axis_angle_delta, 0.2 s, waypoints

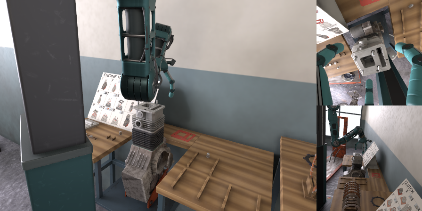R 300 244 269, 0 1 -100, -40 -92 -1, 119, tips 0 -67 153, 59 34 153, -58 34 153. Base. Camera -151 -449 485, 53 79 -32, 84 -55 4

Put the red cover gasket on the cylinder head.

position: 5.8 0.1 -0.2; rotation: 0.00 0.00 -1.00 9.3; gripper: 10.2; thumb: 0.0 0.5 0.0; index: -0.9 -0.5 0.0; middle: 1.0 -0.6 0.0
